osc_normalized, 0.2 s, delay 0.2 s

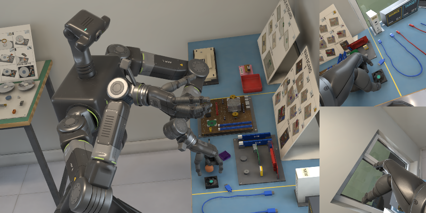R 456 -268 651, 87 49 1, 49 -87 -5, 96, tips 15 -12 123, 21 106 124, 4 106 125, -13 107 122, -28 104 102. L 380 10 65, 6 -20 -98, -96 -27 0, 42, tips 15 -8 125, 15 -85 126, 6 -43 74, -10 -40 66, -21 -39 60. Base. Camera 751 -1354 1435, -29 76 -59, 96 24 -16

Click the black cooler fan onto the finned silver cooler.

[0.000, 0.000, 0.000, 0.000, 0.000, 0.000, -1.00, 0.000, 0.000, 0.000, 0.000, 0.000, 0.000, 0.000, 0.000, 0.000, 0.000, 0.000, 0.000, 0.000, 0.000, 0.000, 0.000, 0.001, -0.019, 0.000, 0.000, 0.000, 0.14, 0.000, 0.000, 0.000, 0.000, 0.000, 0.000, 0.000, 0.000, 0.000, 0.000, 0.000, 0.000, 0.000, 0.000, 0.000, 0.000, 0.000, 0.000]
